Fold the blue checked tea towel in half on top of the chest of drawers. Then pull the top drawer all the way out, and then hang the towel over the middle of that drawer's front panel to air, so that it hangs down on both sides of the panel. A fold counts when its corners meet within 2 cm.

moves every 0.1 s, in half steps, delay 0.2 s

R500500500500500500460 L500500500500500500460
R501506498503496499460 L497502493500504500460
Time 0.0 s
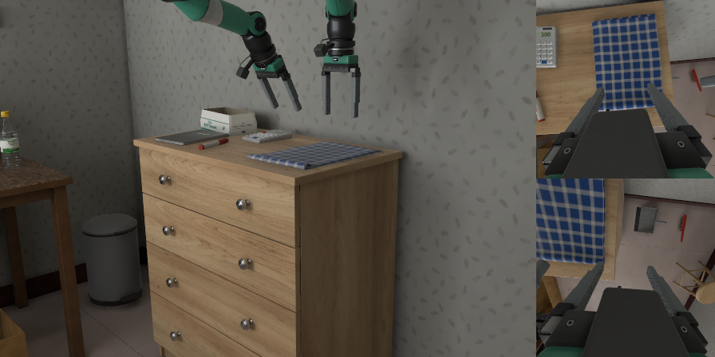C514 R545550602500600500567500425080e533445561 L513549638536588532567500425080e450469581

R502516494506490499460 L492504483501512503460
R502528485508482498460e493538462 L485508467501524506500
R501538477512472496500e485560434 L479512451505534508500
R499542468515466495500e478572415 L475514439505542508500
R497542463516464494500 L473514433506544509500
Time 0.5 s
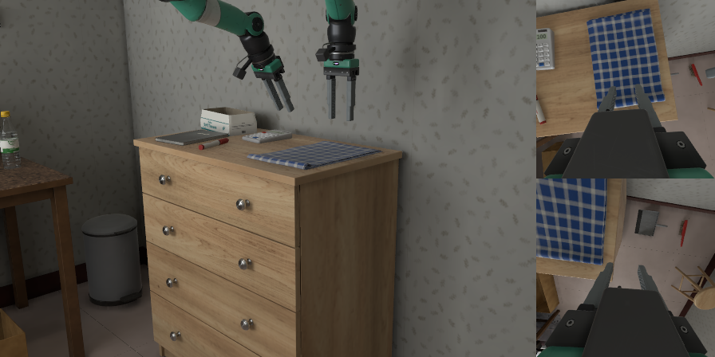C514 R546552601501600503571502430038e533447558 L512549634537588529560502420034e449469580

R495536459517462492500 L475512432505546508500
R490528456515462491500 L475510432506546509500
R484524447515460488500 L474510429505546508500
R480518438515460488500 L472508428506544506500
R474514425513458487500 L468508428504542505500
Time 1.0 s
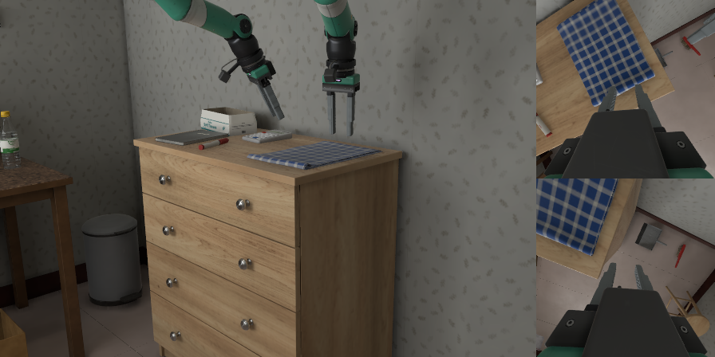C514 R544560593503599515588504453034e528461540 L506552620539590520530508405034e441468574

R469510414513458487500 L463508424501538506500
R462504410510456488500 L461506423501532506500
R455500407509456489500 L461506423498530506500
R449494413507456488500 L465504424500530504500
R444490420506456490500 L469504426500532504500
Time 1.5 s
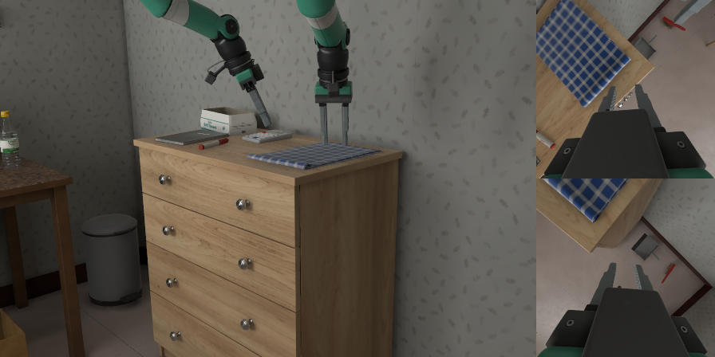C514 R537562574506596526599498486034e518469510 L498554603540591510500511401034e430465569

R443486429506454490500 L471502427501536506500
R444484436505454492500 L469502429501540506500
R444482439505454492500 L470502431502542504500
R445480441504454493500 L468502435502544504500
R446480442504454493500 L466502441505546503500
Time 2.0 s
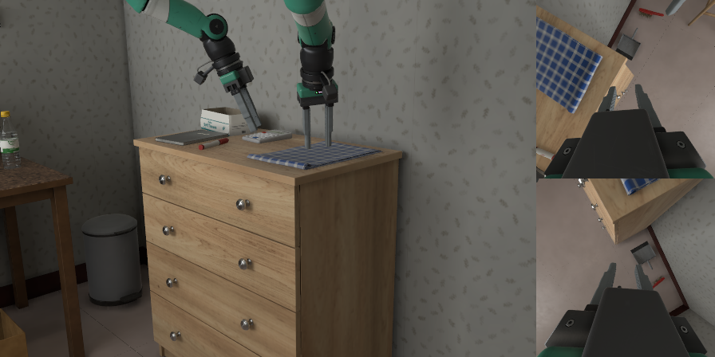C514 R525560558503595532598490519034e514467489 L492554587538593500473511404034e420462573

R449482442503456495500 L466500445505546503500
R452484441503456495500 L466500450505546503500
R458486440502458497500 L468500454506546502500
R464490444502460497500 L470500462504542500500
R472492454501468498500 L476500471504534500500
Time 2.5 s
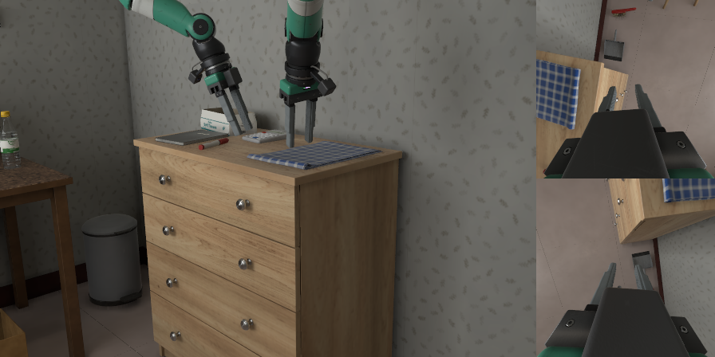C514 R516556547497594534587486547034e517463477 L485554577535594493445514417034e415460582

R482496469500480500500 L483500482503522499500
R492498483500490500500
L495500497500504500500
hold
hold
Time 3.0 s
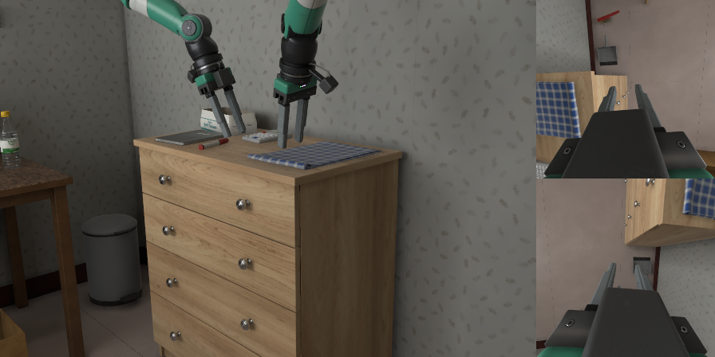C514 R511555539492594534577484562034e522459470 L481555572533594489430516430034e415459593

hold
B503502500
B509508500
B518517500
R500500504 L501500503 B528526501
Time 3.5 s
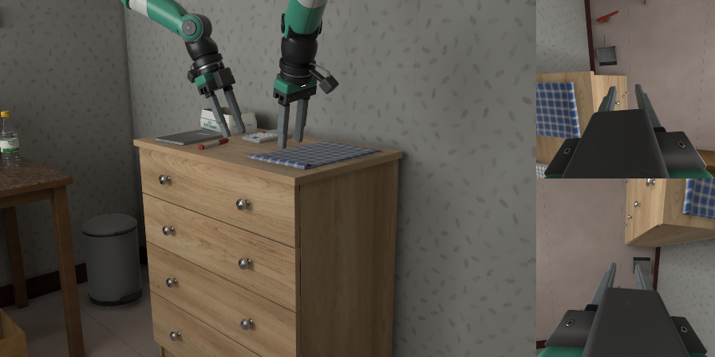C514 R511555540492594534577484562034e522459470 L481555572533594488430516430034e415459593

B537534501
B543539501
B548543500
B550546501
B551547501
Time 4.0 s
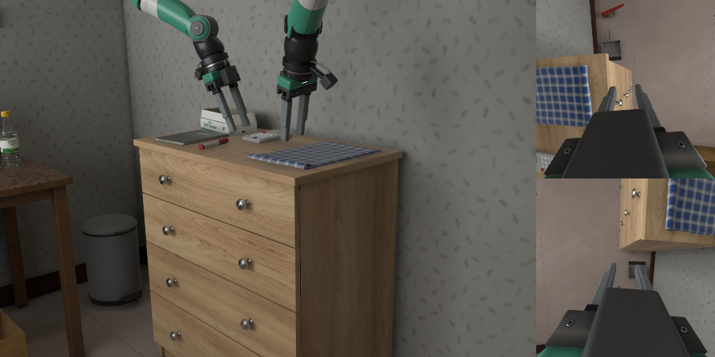C514 R514555563492594534577484562034e524459490 L483555595533594489430516430034e417459613

B549545501
B546542500
B541537501
B534531501
B526524501
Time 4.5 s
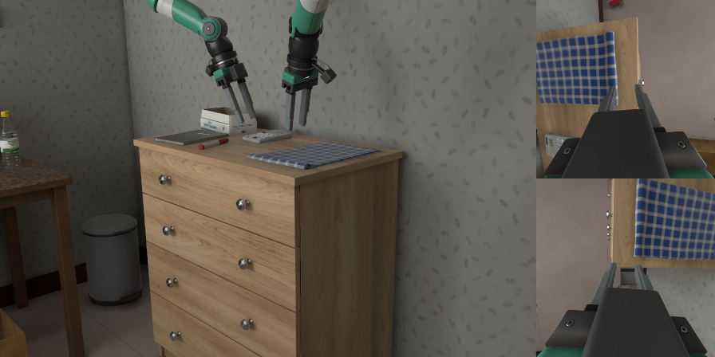C514 R517555596492594534577484562034e528459524 L487555629533594489430516430034e420459647

B516515500
B507507500
hold
hold
hold
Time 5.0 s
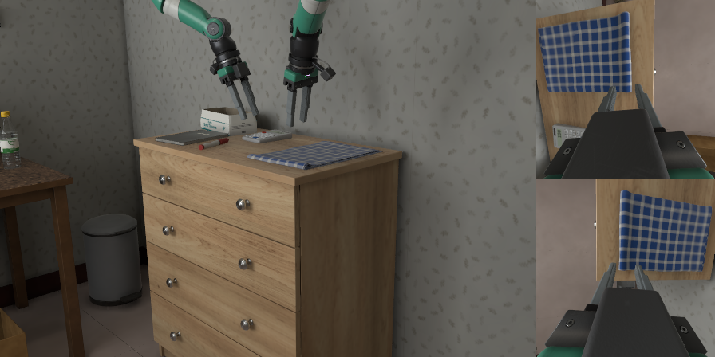C514 R518555610492594534577484562034e529459541 L488555642533594489430516430034e421459663

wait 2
R500504500 L500504500
R500516500e500516500 L500516500e500516500
R500534500e500534500 L500534500e500534500
R500552500e499550502 L500552500e501550498
R500564500e498556506 L500564500e506556499
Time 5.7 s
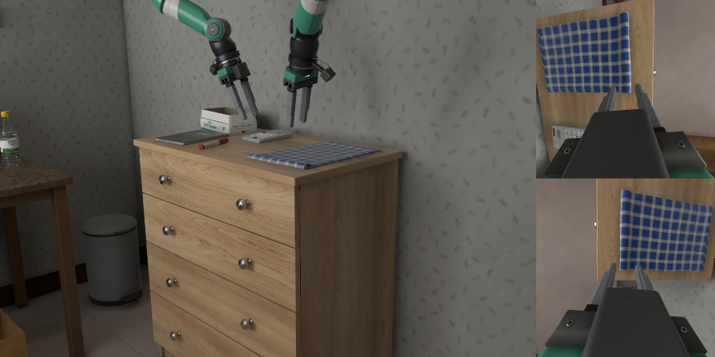C514 R518555609492594534577484562034e529460541 L488555641533594489430516430034e422460662

R500562500e500556504 L500562500e506554499
R500556500e501554503 L500556500e503554499
R500552500e500552500 L500552500e500552500
R500550500e500552500 L500550500e500552500
R500546500e499550497 L500546500e497550501
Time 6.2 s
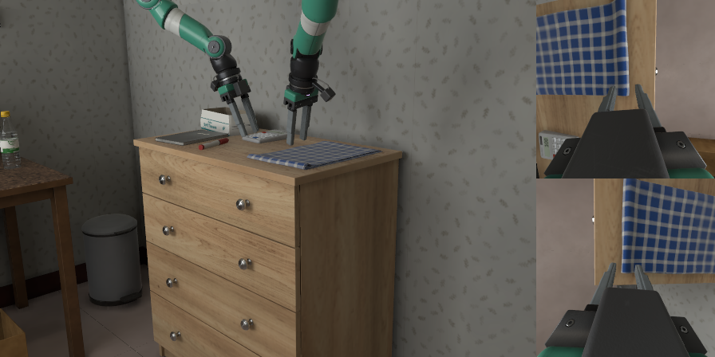C514 R518567609492594534577484562034e529471541 L488567642533594489430516430034e422471662

R500534500e501544491 L500534500e492544502
hold
hold
hold
hold
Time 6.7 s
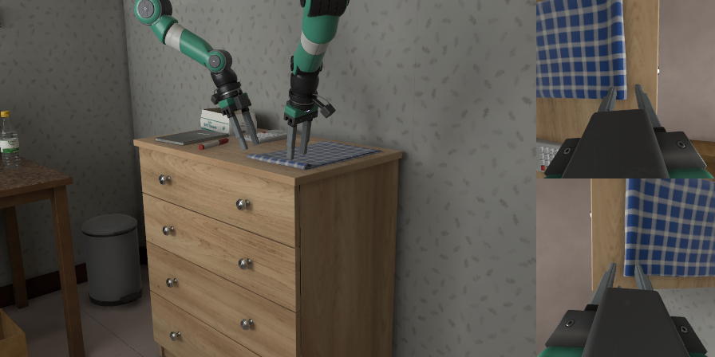C514 R518576609492594534577484562034e529481540 L488576642533594489430516430034e421481662

hold
R503506507499500502500 L506506506499500502500
R507512511496498502500 L512512510498502503500
R511524516494498506500 L518524516496502507500
R513532520492496509500 L520532517493504507500
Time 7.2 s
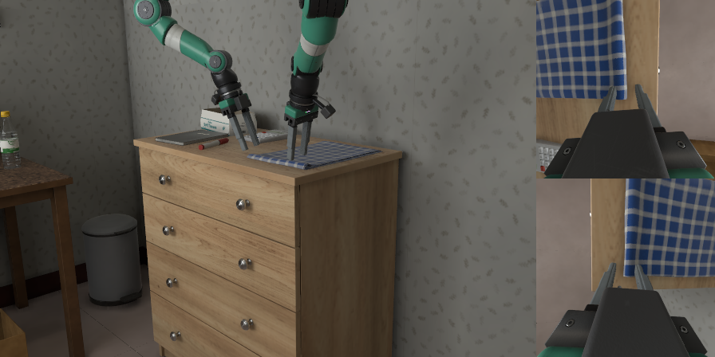C514 R518577610492594533577485562034e528481540 L488577642532594488430515430034e421481661

R511534516492496509500 L516534515492504509500
R505530510492496509500 L509530508492504509500
R502524501493496507500 L503524502493504507500
R500518500 L500518500
R500510500498498503500
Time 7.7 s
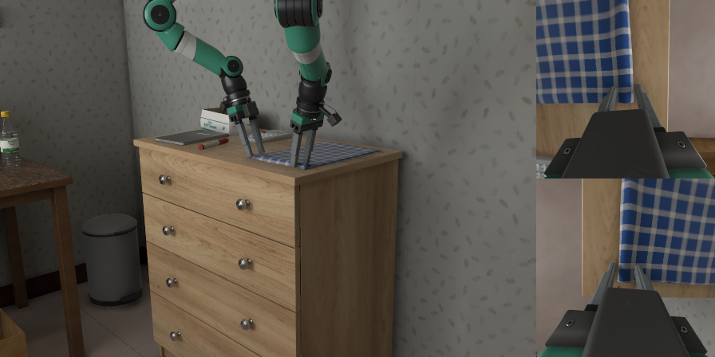C514 R520583613485595528576493565034e517485550 L491583645526595483428507431034e429485645

L498506499499502502500
hold
hold
hold
R502506501497500501494 L502506504499500502494
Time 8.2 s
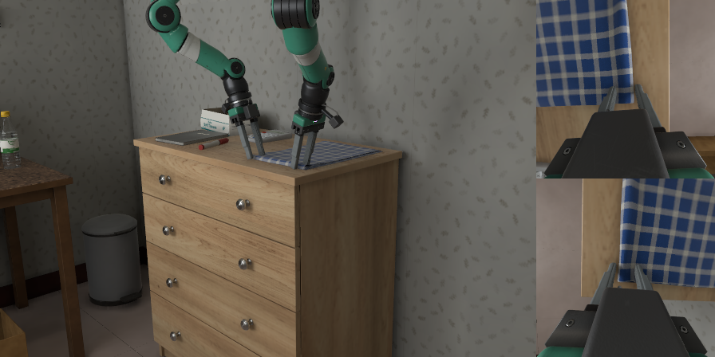C514 R520584613483595527575495566034e515486552 L491584645525595481427506432034e431486644

R505506503 L506504506
R507504507 L507504507499500502494
R507506504499500502494 L506506506499500502494
R506506506500500500500 L506506506
R506506506500500500494 L504506505502500501494
R507506507 L506506506502500501500
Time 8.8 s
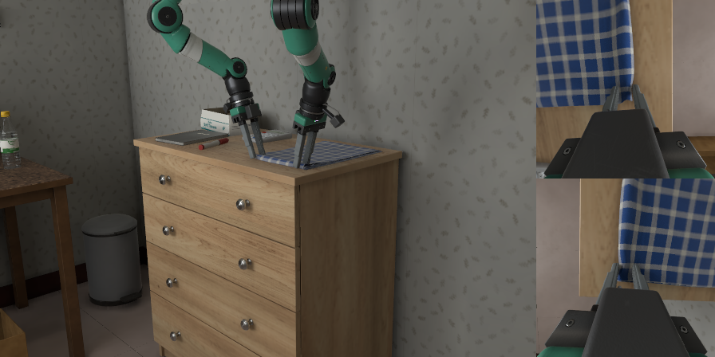C514 R521584614483595526575495566024e515486553 L493584646525595480427505432024e433486643

R509506508498500499494 L503506507502500501494
R510506506 L505506508
R508506505498500499494 L504506505499500502495
L504506505
R504506500500500500496 L501506503499498502497
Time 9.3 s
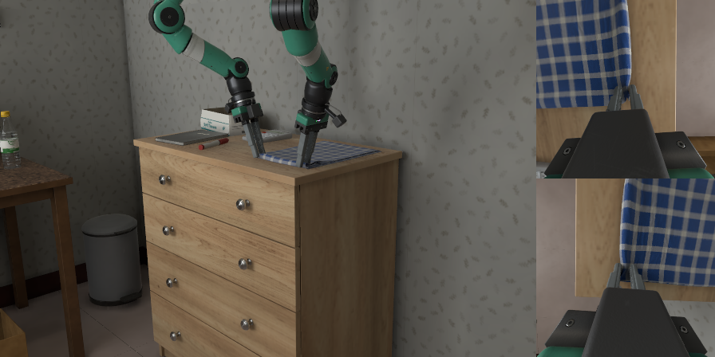C514 R522583615483595526575495566016e515487555 L494584647525595481427506432013e434487643

hold
R503506499501500498497 L499506502502500501497
hold
R503506499498500499497
R503506499498500499500 L499506502502500501504
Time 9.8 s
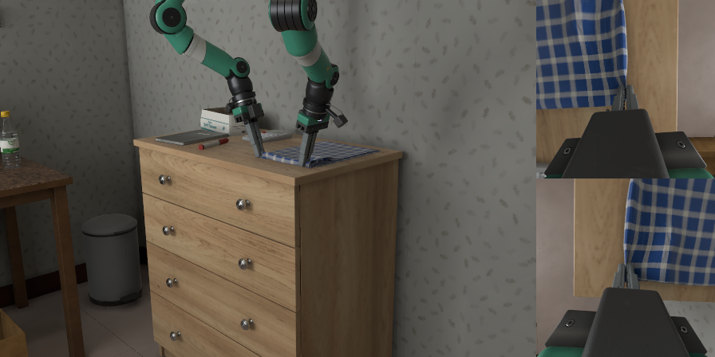C514 R523584615482595527575496566003e514487556 L494584647525595480427505431003e435487643

hold
hold
hold
R504496500504502493504 L502496504505498496500
R507484504509506486500 L505484508512494489500
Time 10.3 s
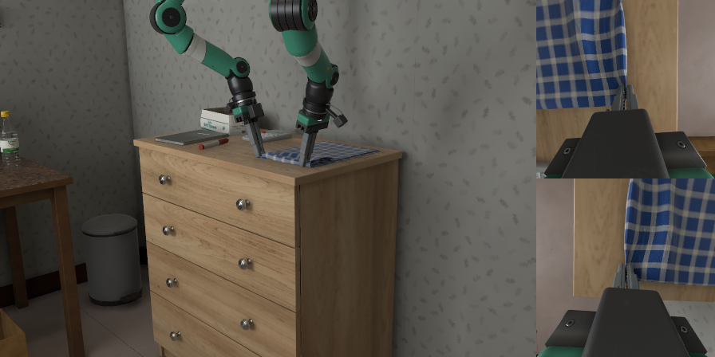C514 R523584615483595527575495566002e514487556 L494584647525595480427505432003e435487643

R514464509516510479500 L510464514519490481500
R523442517523512472500 L519442522526488474500
R540426535528512470500 L539424536528488470500
R557416552528512470500 L558416551526488469500
R575420569527512472500 L576418567525488471500
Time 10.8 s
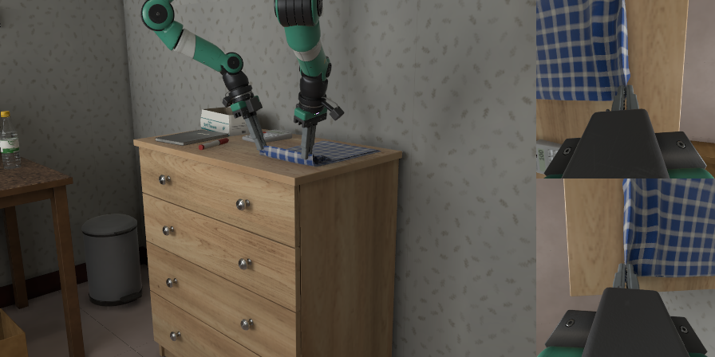C514 R526577617496593536577480561002e517485548 L497577650536593492432520429003e427484645

R587430576523512474500 L586428578522488473500
R596446584518510478500 L593446585518490478500
R598462588515508484500 L597462590515492484500
R599482591509504489500 L598484593511496490500
R594502590 L593502592
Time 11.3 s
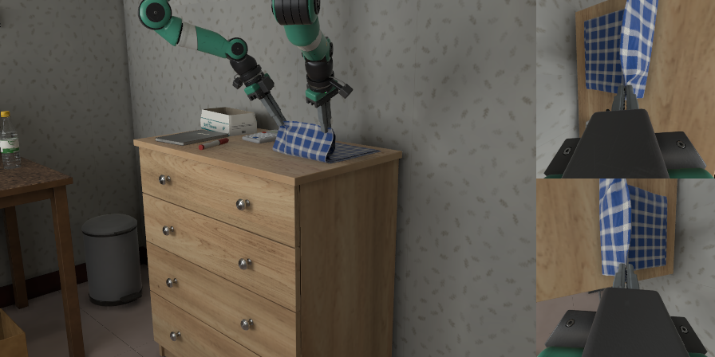C514 R542562632515585551576457549002e515484547 L513562664552585510444543430003e426484644

R593520589 L589518592
R587530586499500502500 L584530588499500502500
R579544574493498507500 L577544577494502506500
R567552562488496511500 L567552566490504512500
R552552545486494515500 L552550549488506516500
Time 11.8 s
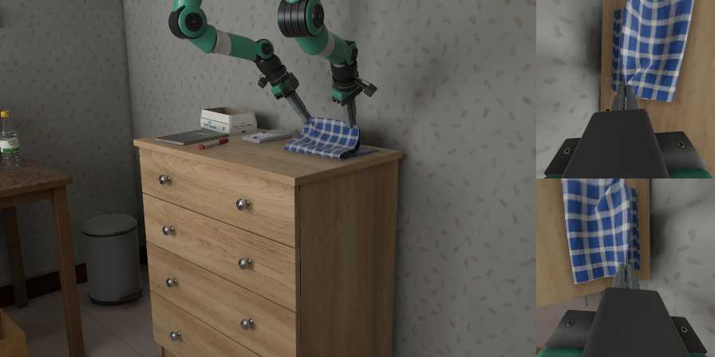C514 R563565653517583553575454548002e522491573 L534565685554583512445546430003e452491648

R536542532487494513500 L535542534488506516500
R520526517 L518528516
R507514507495498504500
L500504500499500502500
hold
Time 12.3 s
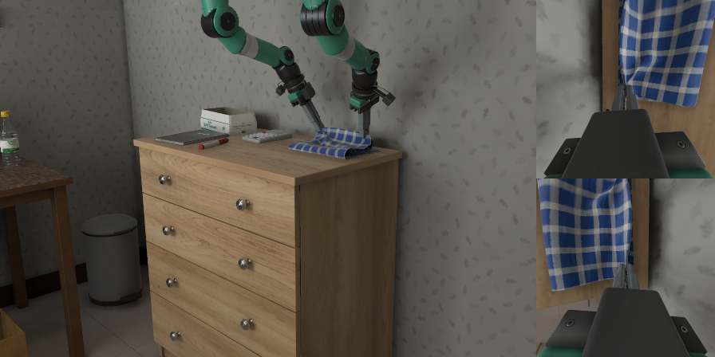C514 R571573660509588547577464553002e532490588 L542573692547588504439536429003e468490659

hold
R507504504498498503500 L506504506498502503500
R512508510494498506500 L511510512495502504500
R520516517492496509500 L519518519492504509500
R520524520488496511500 L519524522490504512500
R518526516489496510500 L515526517490504512500
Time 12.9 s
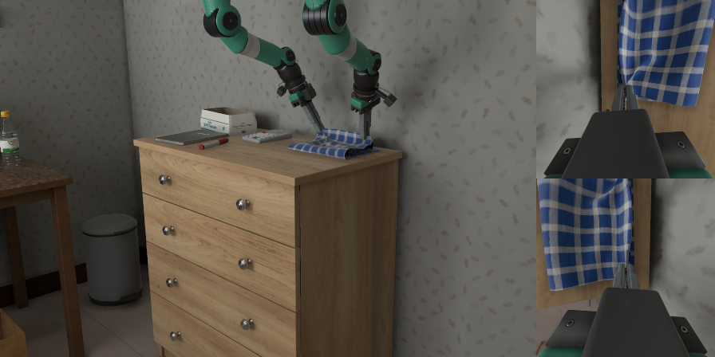C514 R571574661507589546577466554002e535489591 L543574692546589503438534429003e471489661

R512522510492496509500 L511522512492504509500
R505514503494498506500
L500506500498502503500
R500502500
hold
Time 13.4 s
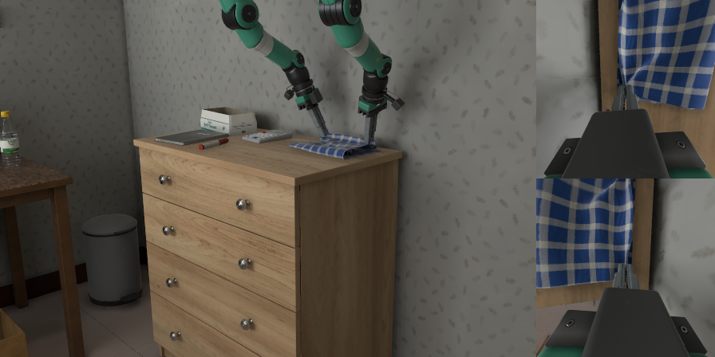C514 R575579664499592540577475559002e545483603 L546579696540592495434525429003e483484670

hold
R505500503501500498528 L504500505501498498527
R509500508505502496500 L508500510505498496500
R520498517509504489500 L519500519509496489500
R527496524514506485500 L527496524514494485500
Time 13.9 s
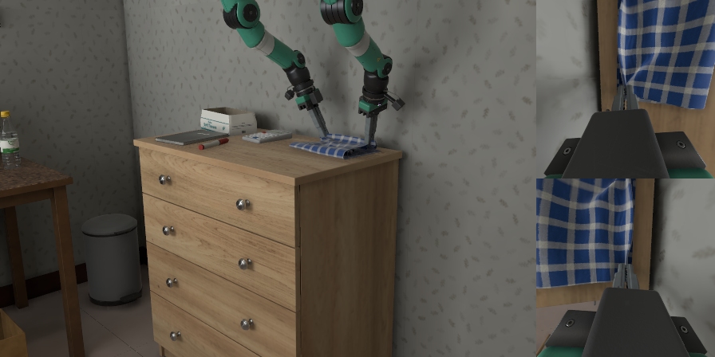C514 R575579664500592540577475559002e546483603 L546579696540592496434525429004e483484671

R527484524517508480500 L529484525517492480500
R522468521518508478500 L525466520520490480500
R504444505518508478500 L507444504518490478500
R486426489516508482500 L487426487516492482500
R460420463515508484500 L458420462513494482500
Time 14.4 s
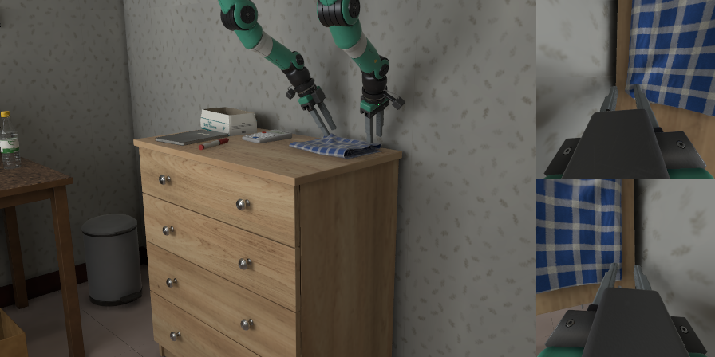C514 R580576669513586549576460551030e543485601 L551576701550586508442540430030e481485669

R433426438513506487500 L431426440511494486500
R413438421512506489500 L411440420518494490500
R404452413510504492500 L402454412524494496500
R407466415506504494500 L405468414533494500500
R411478420505502496500 L411478420537496505500
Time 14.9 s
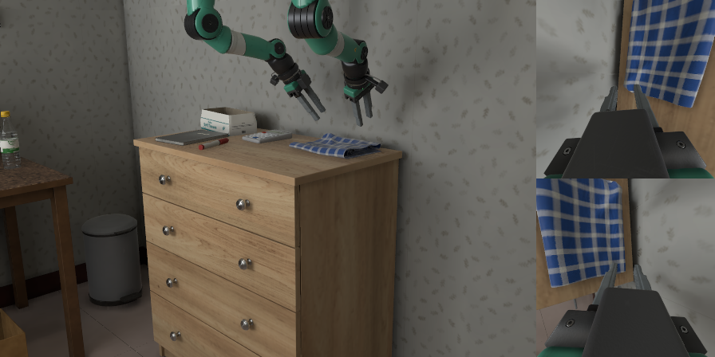C514 R569560658524579556573447543030e525491578 L539561690558579520450554432030e457491651

R435488442 L438484442534498503500
R464494468
R489498491
L499500502
hold
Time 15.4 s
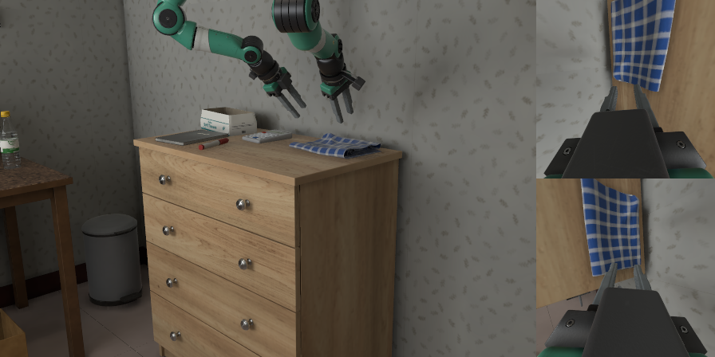C514 R554556645527577558572444540030e516488557 L525556677556574538450566444030e435487650

hold
hold
B499499500
B494498500
B487496500
B478494500
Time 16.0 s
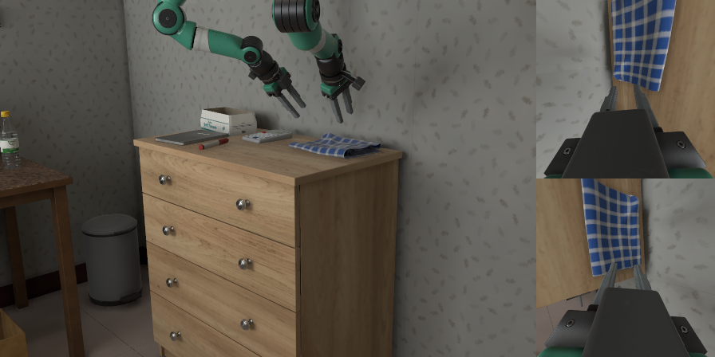C514 R554556645527577558572444541030e516487557 L525556677556574538450566444030e435487650

L499500497 B470491500
B462489500
B455486499
B448484499
B442483499
